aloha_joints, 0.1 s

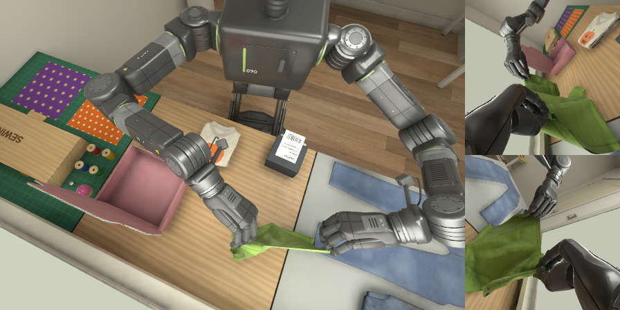R joints 98 31 -77 95 75 -46 -15, 598 8 260, 54 12 -83, 20 94 26, 0, tips 14 47 122, 21 58 127, 4 55 125, -13 48 122, -27 50 109. L joints 76 51 -44 85 109 -75 -69, 569 223 231, 39 -24 -89, 5 97 -24, 0, tips 17 -50 120, 22 -60 126, 4 -54 124, -12 -50 120, -28 -53 110. Torso joints 208. Base. Camera 613 -1 779, -36 -8 -93, -19 98 -1
[1.324, 0.884, -0.764, 1.491, 1.908, -1.310, -1.203, 0.00, 0.017, -0.050, 0.120, 0.022, -0.060, 0.126, 0.004, -0.054, 0.124, -0.012, -0.050, 0.120, -0.028, -0.053, 0.110, 1.714, 0.543, -1.336, 1.661, 1.310, -0.807, -0.262, 0.00, 0.014, 0.047, 0.122, 0.021, 0.058, 0.127, 0.004, 0.055, 0.125, -0.013, 0.048, 0.122, -0.027, 0.050, 0.109, 0.208, 0.000, 0.000, 0.000]

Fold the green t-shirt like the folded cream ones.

[1.335, 0.913, -0.736, 1.535, 1.957, -1.336, -1.132, 0.00, 0.019, -0.072, 0.107, 0.020, -0.038, 0.117, 0.005, -0.046, 0.120, -0.012, -0.048, 0.120, -0.028, -0.053, 0.110, 1.728, 0.575, -1.296, 1.711, 1.375, -0.832, -0.244, 0.00, 0.019, 0.073, 0.106, 0.020, 0.034, 0.116, 0.005, 0.044, 0.120, -0.013, 0.049, 0.122, -0.027, 0.050, 0.109, 0.208, 0.000, 0.000, 0.000]
